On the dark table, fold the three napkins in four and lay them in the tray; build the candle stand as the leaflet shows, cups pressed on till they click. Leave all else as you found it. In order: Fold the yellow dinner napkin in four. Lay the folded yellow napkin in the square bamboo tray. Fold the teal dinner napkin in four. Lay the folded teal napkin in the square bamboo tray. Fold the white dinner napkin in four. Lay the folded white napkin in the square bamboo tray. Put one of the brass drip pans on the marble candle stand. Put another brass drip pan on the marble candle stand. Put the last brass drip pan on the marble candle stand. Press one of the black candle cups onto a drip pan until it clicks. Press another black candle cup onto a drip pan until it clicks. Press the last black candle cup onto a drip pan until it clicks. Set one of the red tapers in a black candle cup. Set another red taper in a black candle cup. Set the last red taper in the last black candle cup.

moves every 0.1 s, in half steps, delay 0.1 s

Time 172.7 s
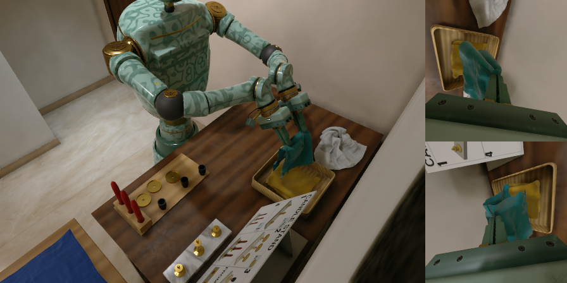C546 R563669404550573453446569549002e467623405 L578668420541573445554432450002e562647520

R549516453484500482500 L550514454484500482500
R549518453485500484500 L552516456485500484500
R549522453487500485500 L552520456487500485500
R546526455489502488500 L549526458489500488500
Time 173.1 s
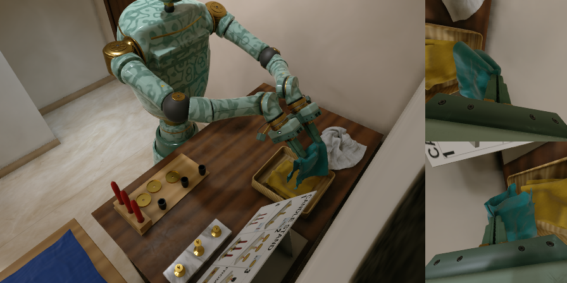C546 R574673394559560446455580541002e471628409 L589672409548561437545421458002e560648516

R540534461492502491500 L543532464492500491500
R534538466493500493500 L535536470493498493500
R524532476 L525530480495498494500
R512522486497500497500 L516522488
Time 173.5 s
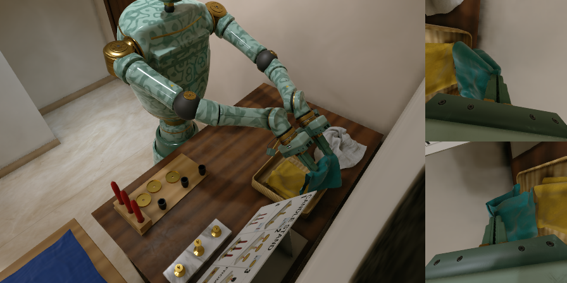C546 R583680386562554443460584537002e478634418 L597679401552555434541417462002e555648509

R503512497 L506514497
R496512504500500500500 L498510507501500499500
R488516511503500503500 L491516514503500503500
R482522516504502504500e491502490 L484522518504500504500
